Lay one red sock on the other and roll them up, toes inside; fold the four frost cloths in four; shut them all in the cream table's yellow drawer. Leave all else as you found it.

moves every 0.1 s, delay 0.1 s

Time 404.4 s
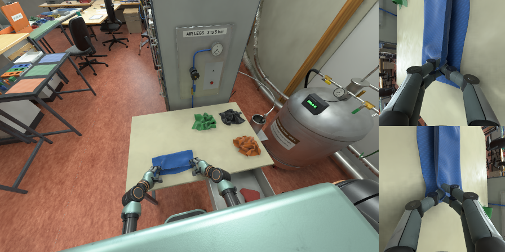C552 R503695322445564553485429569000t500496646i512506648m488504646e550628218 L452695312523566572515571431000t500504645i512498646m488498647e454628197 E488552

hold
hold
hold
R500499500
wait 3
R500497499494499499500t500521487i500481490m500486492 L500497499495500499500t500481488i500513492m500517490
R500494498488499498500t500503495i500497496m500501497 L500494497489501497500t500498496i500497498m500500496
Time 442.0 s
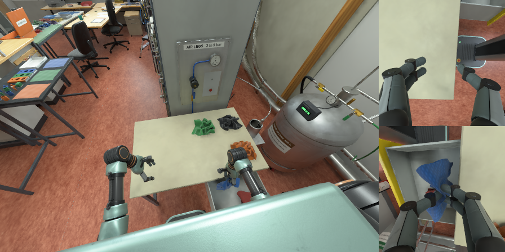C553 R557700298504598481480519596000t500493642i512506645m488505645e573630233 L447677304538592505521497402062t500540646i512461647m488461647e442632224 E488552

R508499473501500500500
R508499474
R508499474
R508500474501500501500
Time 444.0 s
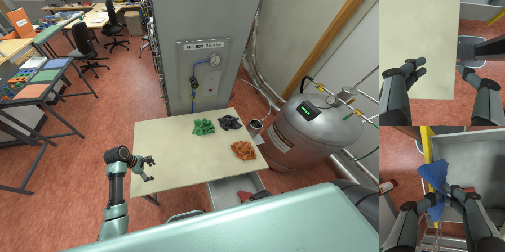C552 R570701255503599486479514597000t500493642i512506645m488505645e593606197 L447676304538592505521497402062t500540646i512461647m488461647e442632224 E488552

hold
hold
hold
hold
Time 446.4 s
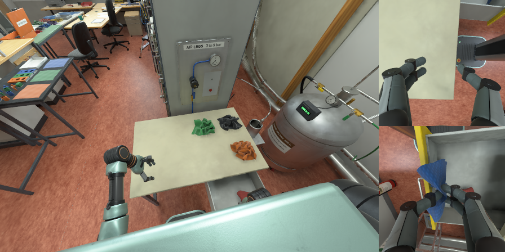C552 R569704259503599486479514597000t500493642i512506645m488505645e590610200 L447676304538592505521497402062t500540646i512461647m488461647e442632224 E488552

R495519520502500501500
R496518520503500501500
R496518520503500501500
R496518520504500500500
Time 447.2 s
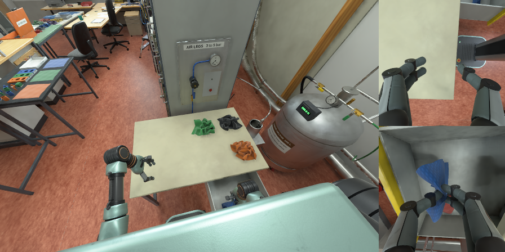C552 R566721275501600494480506598000t500493642i512506645m488505645e580622212 L447676304538592505521497402062t500540646i512461647m488461647e442632224 E488552

R496521516506500501500
R496522516506500502500
R496521515507500502500
R497521515507500501500
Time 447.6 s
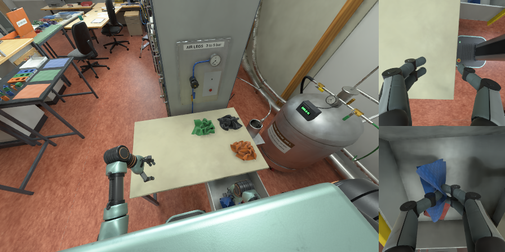C552 R564730283499600502480498598000t500493642i512506645m488505645e576625218 L447676304538592505521497402062t500540646i512461647m488461647e442632224 E488552

R497522515507500501500
R497523515507500501500
R497522514507500501500
R497517511505500501500
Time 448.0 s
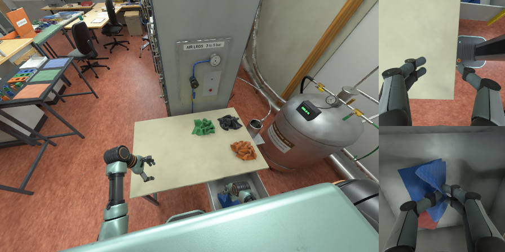C552 R563739289497599511480488597000t500493642i512506645m488505645e572628224 L447676304538592505521497402062t500540646i512461647m488461647e442632224 E488552

R498512507504500501500
R499506503
hold
hold
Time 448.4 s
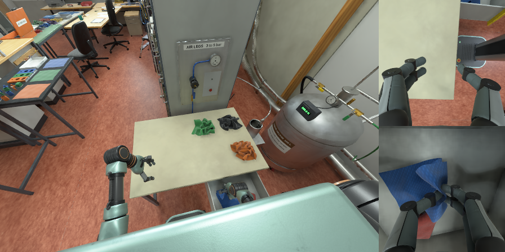C552 R562745293496598517480483596000t500493642i512506645m488505645e570630229 L447677304538592505521497402062t500540646i512461647m488461647e442632224 E488552

hold
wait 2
R501499498497498499500
R503499495494497498500
R504499493492495498500
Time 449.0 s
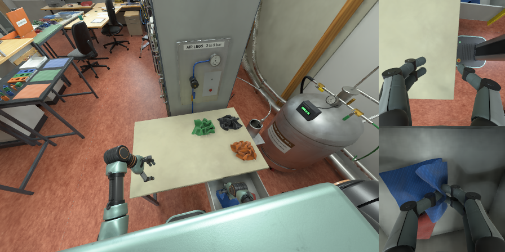C552 R562745293497599516479484596000t500493642i512506645m488505645e570630229 L447677304538592505521497402062t500540646i512461647m488461647e442632224 E488552

R504499491490494497500
R505499490489494497500
R505500488488494497500
R505500487488495497500
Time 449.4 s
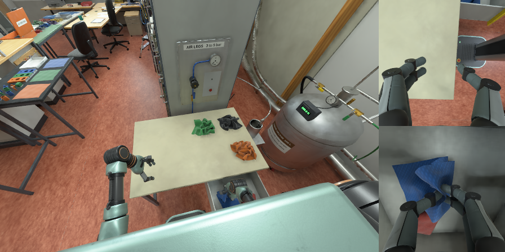C552 R564745289500600502471498596000t500493642i512506645m488505645e570630232 L447677304538592505521497402062t500540646i512461647m488461647e442632224 E488552

R504501486488496496500
R504501486488498495500
R505502484487500495500
R506503484488500496500
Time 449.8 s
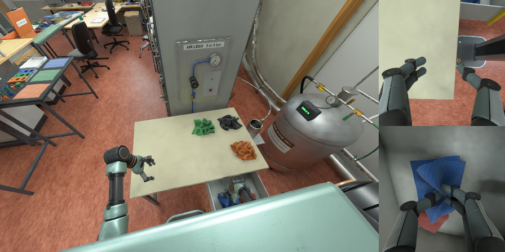C552 R566746283505599485466516593000t500493642i512506645m488505645e568631237 L447676304538592505521497402062t500540646i512461647m488461647e442632224 E488552

R506505483488500496500
R506506482490500496500
R506506483492500497500
R504508487494500498500
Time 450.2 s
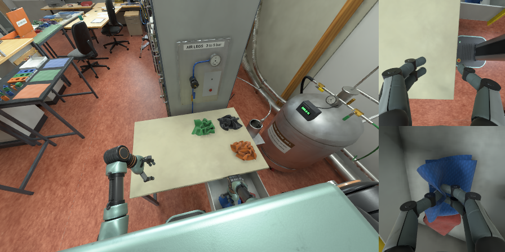C552 R569748277511595469468533589000t500493642i512506645m488505645e566632243 L447676304538592505521497402062t500540646i512461647m488461647e442632224 E488552

R502510494496500499500
R499511499498500499500
R499509502
hold
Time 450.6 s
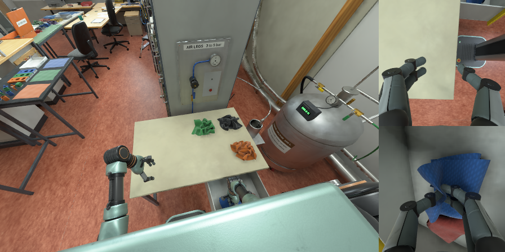C552 R570752273513592463469539587000t500493642i512506645m488505645e563631251 L447676304538592505521497402062t500540646i512461647m488461647e442632224 E488552

hold
hold
hold
hold
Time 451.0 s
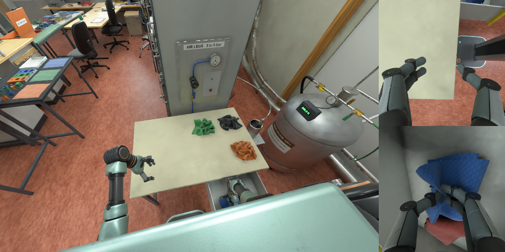C553 R569753274513592463469539587000t500493642i512506645m488505645e562631254 L447676304538592505521497402062t500540646i512461647m488461647e442632224 E488552

hold
R499500501501500501500
R499500503503500501500
R498500505504500501500
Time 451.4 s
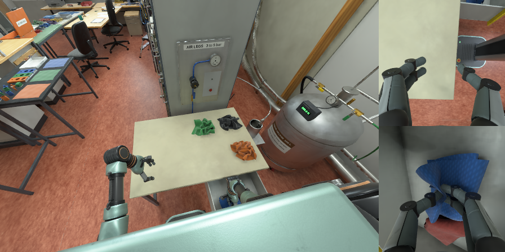C553 R569753274513592464468538587000t500493642i512506645m488505645e562631254 L447677304538592505521497402062t500540646i512461647m488461647e442632224 E488552

R498500506505500502500
R497500506505500502500
R498501506505500502500
R497501506506500502500
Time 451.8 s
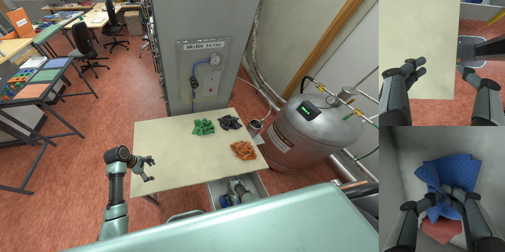C552 R568754277511595470468532589000t500493642i512506645m488505645e563631251 L447676304538592505521497402062t500540646i512461647m488461647e442632224 E488552

R497501507506500502500
R498500504504500501500
R499500503503500501500
hold
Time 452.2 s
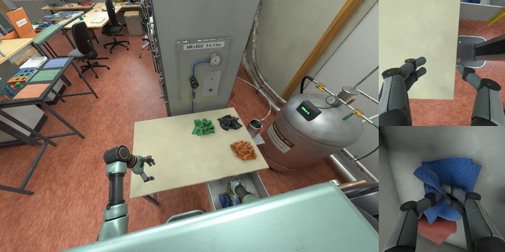C552 R567754280509597476467525591000t500493642i512506645m488505645e564631249 L447676304538592505521497402062t500540646i512461647m488461647e442632224 E488552

R500500500
hold
hold
hold
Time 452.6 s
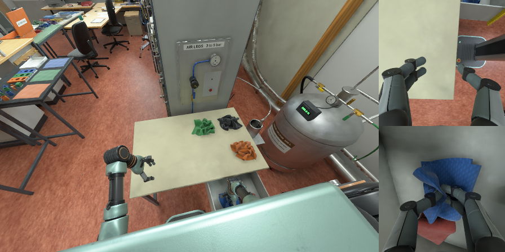C552 R567754280508597477467524591000t500493642i512506645m488505645e564631249 L447676304538592505521497402062t500540646i512461647m488461647e442632224 E488552

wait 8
R500500499504500501500
R500501498508500503500
R502503496512500504500
R502503496514500505500
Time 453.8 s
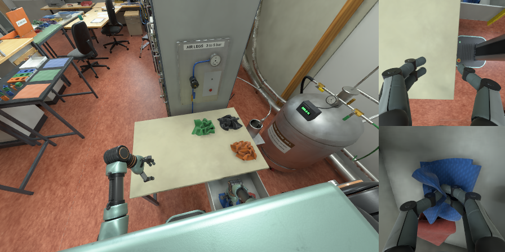C553 R567755280506599484466517593000t500493642i512506645m488505645e565632245 L447677304538592505521497402062t500540646i512461647m488461647e442632224 E488552

R502503496513500505500
R501502498509500503500
R501501499505500501500
hold
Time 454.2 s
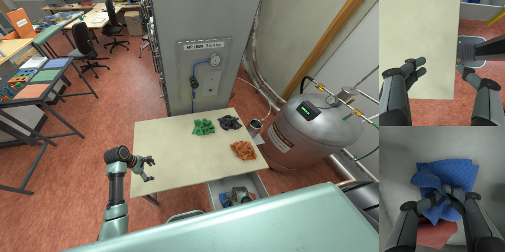C552 R568756280500600499466501594000t500493642i512506645m488505645e568631237 L447677304538592505521497402062t500540646i512461647m488461647e442632224 E488552

hold
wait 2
R501501498
R502501496t500509495i500493496m500493496
R502501495t500493501i500508500m500508500
